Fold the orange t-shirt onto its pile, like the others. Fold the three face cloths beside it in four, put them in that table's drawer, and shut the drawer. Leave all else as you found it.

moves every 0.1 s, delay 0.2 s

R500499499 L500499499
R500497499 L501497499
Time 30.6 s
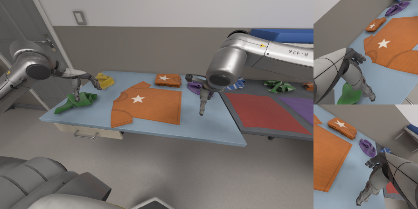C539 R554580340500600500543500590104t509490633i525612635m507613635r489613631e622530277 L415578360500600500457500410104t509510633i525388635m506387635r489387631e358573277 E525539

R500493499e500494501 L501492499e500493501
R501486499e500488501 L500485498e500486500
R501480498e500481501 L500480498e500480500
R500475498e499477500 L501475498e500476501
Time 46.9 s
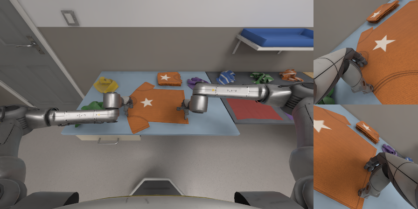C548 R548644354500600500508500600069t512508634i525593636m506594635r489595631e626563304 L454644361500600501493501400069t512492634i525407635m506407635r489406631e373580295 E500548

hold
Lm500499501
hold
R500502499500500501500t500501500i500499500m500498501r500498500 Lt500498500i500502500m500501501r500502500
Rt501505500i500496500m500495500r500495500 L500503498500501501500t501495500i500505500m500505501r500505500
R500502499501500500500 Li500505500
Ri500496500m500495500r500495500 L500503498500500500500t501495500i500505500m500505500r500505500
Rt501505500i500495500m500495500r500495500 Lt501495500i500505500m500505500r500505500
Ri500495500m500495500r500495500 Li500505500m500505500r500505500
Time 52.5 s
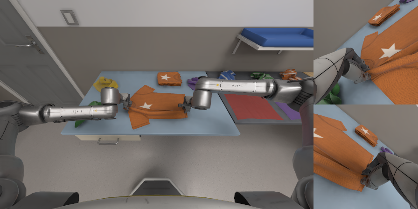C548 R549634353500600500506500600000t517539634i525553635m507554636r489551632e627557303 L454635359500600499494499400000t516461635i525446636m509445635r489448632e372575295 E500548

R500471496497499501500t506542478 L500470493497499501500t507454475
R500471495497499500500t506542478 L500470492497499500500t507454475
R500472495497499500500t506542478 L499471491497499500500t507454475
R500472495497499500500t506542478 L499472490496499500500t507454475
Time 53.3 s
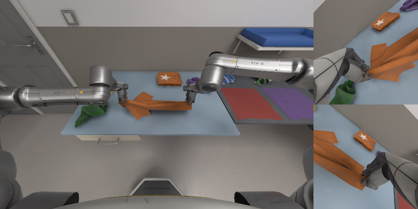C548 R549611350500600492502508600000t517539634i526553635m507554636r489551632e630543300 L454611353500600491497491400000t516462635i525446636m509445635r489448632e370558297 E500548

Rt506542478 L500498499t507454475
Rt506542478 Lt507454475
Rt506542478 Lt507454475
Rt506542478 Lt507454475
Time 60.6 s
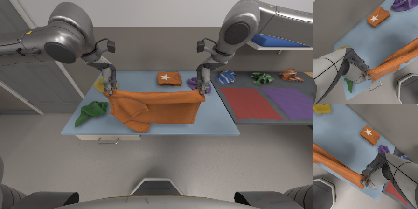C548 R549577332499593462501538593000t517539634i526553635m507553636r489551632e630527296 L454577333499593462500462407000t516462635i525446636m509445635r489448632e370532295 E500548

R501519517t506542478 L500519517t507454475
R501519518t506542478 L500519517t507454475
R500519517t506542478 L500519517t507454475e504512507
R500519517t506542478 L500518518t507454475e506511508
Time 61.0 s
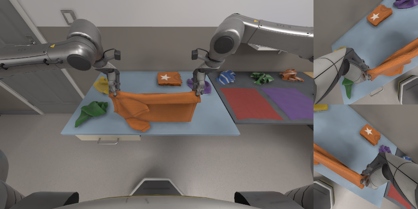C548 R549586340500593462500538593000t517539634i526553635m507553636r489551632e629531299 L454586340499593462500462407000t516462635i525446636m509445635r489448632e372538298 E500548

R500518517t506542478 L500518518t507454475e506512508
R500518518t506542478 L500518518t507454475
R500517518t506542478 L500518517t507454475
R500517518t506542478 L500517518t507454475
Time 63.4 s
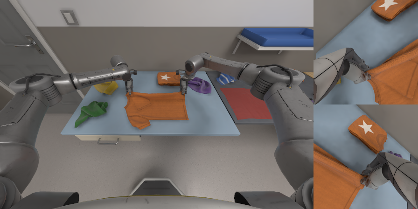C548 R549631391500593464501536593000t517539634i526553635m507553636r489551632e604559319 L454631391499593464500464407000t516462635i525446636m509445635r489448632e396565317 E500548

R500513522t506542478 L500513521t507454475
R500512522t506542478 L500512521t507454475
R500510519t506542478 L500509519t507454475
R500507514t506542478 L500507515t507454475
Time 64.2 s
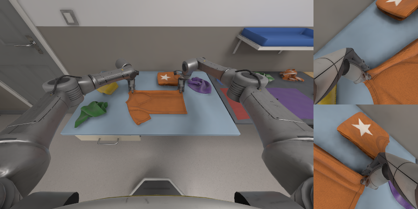C548 R549642407500594465501535594000t517539634i526553635m507554636r489551632e588567324 L454642407500594465500465406000t516462635i525446636m509445635r489448632e411571322 E500548

Rt506542478 Lt507454475
Rt506542478 Lt507454475
Rt506542479 Lt507454475
R500498499t504536483i494481490m498489493r500503500 L500498499t505460480i494520490m497510494r500498500
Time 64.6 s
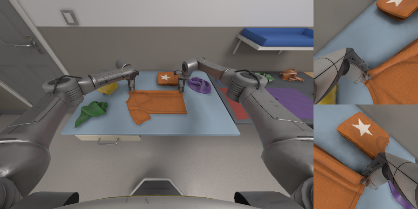C548 R549642407500594466501534594000t517539634i526553635m507554636r489551632e588567325 L454642408500594466500466406000t516462635i525446636m509445635r489448632e411571322 E500548

R500496499t501516494i498499498m499504498r500508500 L500497500t501482492i498502498m498498498r499488501
R500496499t498492499i501517500m500518499r500519500 L500497500500500499500t498507499i501483500m498483501r500475502
Rt497485500i501521500m500517500r500520500 Lt498515500i501479500m498481501r500482500
R500498498t497480501i499521499m500518500r500514500 Lt497519500i499479499m498481500
Rt498488501i498512500r500510500 Lt498512500i499488500m499491500r500495498
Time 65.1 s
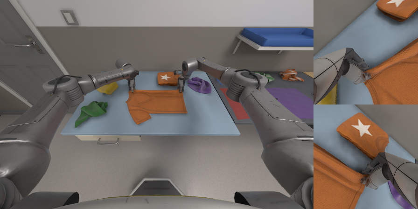C548 R549641408500594466501534594002t517541633i525559636m506560635r489559631e588567325 L454641408500594466500466406002t517459634i525441636m508440635r488437633e411571323 E500548

Rt499497500i499504500m500505500 Lt500503500i499497500
Ri500499500 Lm500501500
Lt500499500
hold
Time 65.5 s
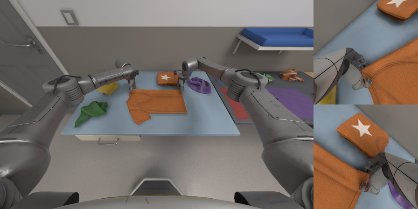C548 R549641407500594466501534594038t514524634i525578635m506577635r489577632e588566325 L454641408500594466499466406038t514476634i525422636m506422636r489424631e411571322 E500548

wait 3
R500496508503500501500 L500495507502500501500
R500492516505500501500 L500491515505500501500
R500483513508500500500 L501482513508500500500
R499474506511500500500 L500474506511500500500e487489498
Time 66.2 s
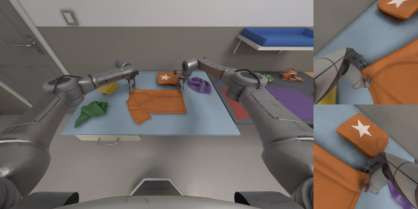C548 R549640409500594467500533594036t514525634i525577635m506577635r489577632e587566325 L454641409500594467500467406036t514475634i525423636m506423635r489423631e412571323 E500548

R500466499512500500500 L499467499511500500500
R501466493510500500500 L500466493510500500500
R502469485508500500500 L499469485508500500500
R503472478507500501500 L498473478507500500500
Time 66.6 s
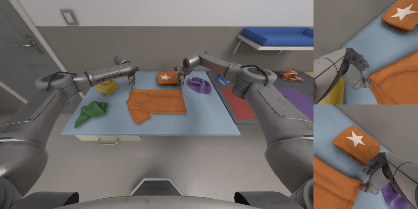C548 R549631413500598480500520598036t514525634i525577635m506577635r489577632e593561324 L454631414499598480500480402036t514475634i525423636m506423635r489423631e407566322 E500548

R505475470506500501500 L498475470507500499500
R507477464506500500500 L498478464506500499500
R507482461506500500500 L497483461506500500500
R507488461505500500500 L497488462505500500500e475498482
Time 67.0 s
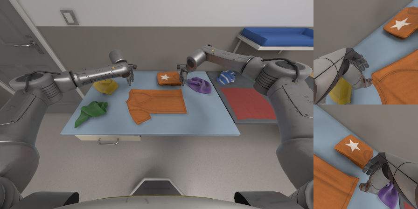C548 R551620406499600492500508600036t514525634i525577635m506577635r489577632e607552318 L453619406499600492500492400036t514475634i525423636m506423635r489423631e394563316 E500548

R506494464503500500500 L498495464503500500500e480498485
R506498466 L498499467
R507501466 L498501467
R507500466 L498500466
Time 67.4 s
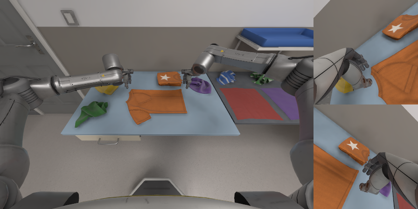C548 R553614391499600501500499600036t514525634i525577635m506577635r489577632e620546310 L452614391500600501500501400036t514475634i525423636m506423635r489423631e382562308 E500548

R507500464 L498500464
R507499464 L498500464
R506499470 L498500470
R504499478 L499500478e493498493
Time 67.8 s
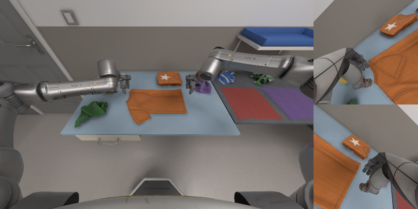C548 R556614377499600501501499600036t514525634i525577635m506577635r489577632e628544302 L451614377499600501500501400036t514475634i525423636m506423635r489423631e375562302 E500548

R502500489 L500500489e498498498
Le501498501
L500500499
R500499499
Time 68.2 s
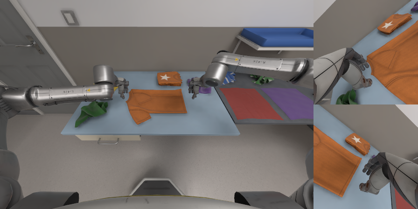C548 R558614368499600501501499600036t514525634i525577635m506577635r489577632e632543298 L451614368500600501500501400036t514475634i525423636m506423635r489423631e372562299 E500548

R500499498t500501500i500499500m500498500r500498500 L501499497t500498500i500503500m500502500r500501500
R498500496t501505500i500496500m500495500r500494500 L505500492t500497500m500501500r500503500
R495501495m500495500 L511502485501500500500t501486497i499508498m500504499
R493504493501499500500i500496500m500496500 L517505477t500498500i500501500m500502500
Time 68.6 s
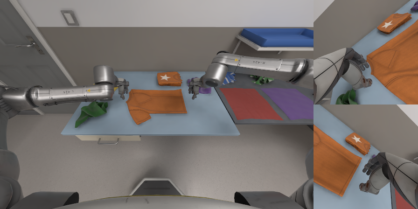C548 R558615367499600500501500600036t514525634i525577635m506576635r489577632e632543298 L451615367499600500500500400035t514475634i525424636m506424635r489423631e372562299 E500548

R491507491t500503500i500499500 L521507472
R491510490501500500500t501514496i499493498m500496498 L521510471501500499500
R492512491t500501500i500498500m500499500 L520512473
R493514492501500500500t500506498i500496499m500497499 L518515475501501500500e510516506
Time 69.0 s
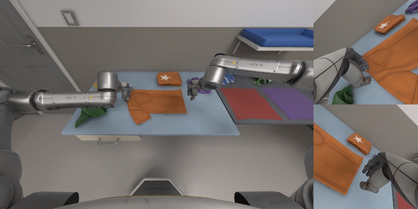C548 R556617365499600501500499600026t515530634i525572635m506571635r489571632e631544299 L457617359499600501500501400026t515470634i525427635m506427635r489426631e374565300 E500548

R494516492501500500500t499493502i501503501m500502501 L517516478
R494518492501500500500i500502501 L515518480501500500500
R494518494502500499500i500502501 L514519481
R495519495 L512520483501500500500
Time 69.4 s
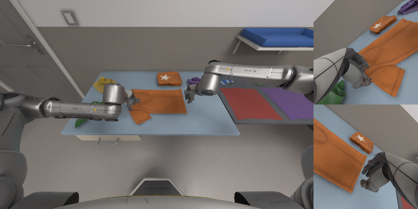C548 R553623362499600502500498600017t516535633i525569634m506569635r489571632e630548301 L465623349500600503499503400029t515472634i525426636m506427635r489426631e378572302 E500548

R496521495501500500500 L511521485
R497523495 L510524487
R497525496 L508526489e507519498
R497522497 L505523492e505514498
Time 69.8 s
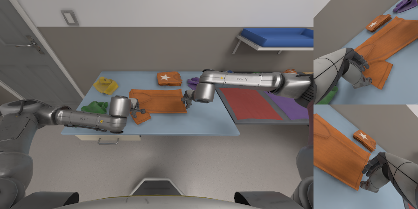C548 R550633360500600504500496600024t515530634i525571635m506571635r489571632e628555303 L471633341500600504500504400029t515472634i525426636m506427635r489426631e383584302 E500548

R499518498 L503517495
R500509499 L501509497
hold
R499499499
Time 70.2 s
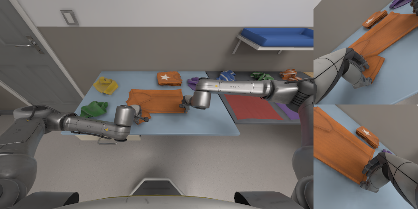C548 R550641359500600504500496600024t515530634i525571635m506571635r489571632e627560303 L473641339500600504500504400029t515472634i525426636m506427635r489426631e385589301 E500548

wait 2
R500499499
L500500499
R500501499 L500501499
R500502499 L500502499
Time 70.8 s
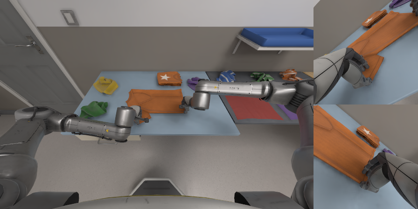C548 R549642359500600504500496600024t515530634i525571635m506571635r489571632e627560303 L473641339500600504500504400029t515472634i525426636m506427635r489426631e385589301 E500548

R500502499 L500502499
R500502499 L500503499
R499502499
R499502499 L500502499
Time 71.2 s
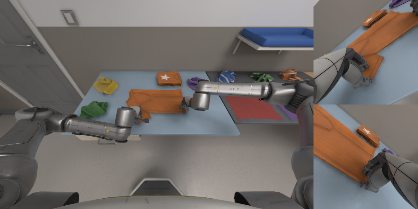C548 R550643359500600504500496600024t515530634i525571635m506571635r489571632e627561303 L473642339500600504500504400029t515472634i525426636m506427635r489426631e385590301 E500548

R500502499 L499503499t500501500
R500503499
L500502500
hold
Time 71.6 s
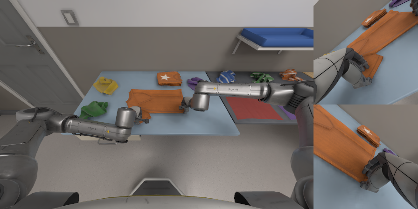C548 R549643359500600504500496600024t515531634i525571635m506571635r489571632e626561304 L473643339500600504500504400028t515471634i525426636m506427635r489426631e385590301 E500548

Lt500502501
hold
Lt500502501
Rt500500501
R500503500499500500500
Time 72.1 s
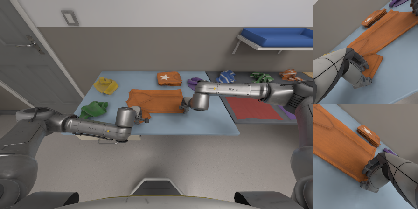C548 R549643359500600504500496600024t515531634i525571635m506571635r489571632e626561304 L473643339500600504499504400029t515472634i525426636m506427635r489426631e385590301 E500548

R500503500496500500500 L499503500498500500500
R500503500496501499500m500499500 L499503500497500500500t500503500
R500502500
R500502499499500500500m501500501 L500502499
Lm500499500
